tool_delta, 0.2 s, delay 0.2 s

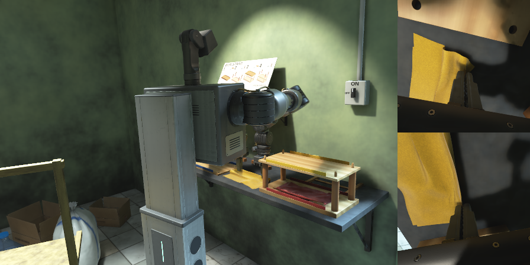R 314 536 1430, 1 100 0, 80 -1 60, 2. L 205 536 1578, 1 100 0, 80 -1 60, 2. Base. Camera 1368, -1 19 98, 100 6 0

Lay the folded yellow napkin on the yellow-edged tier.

R500495483494500500501 L499495483494500500502 B500500500
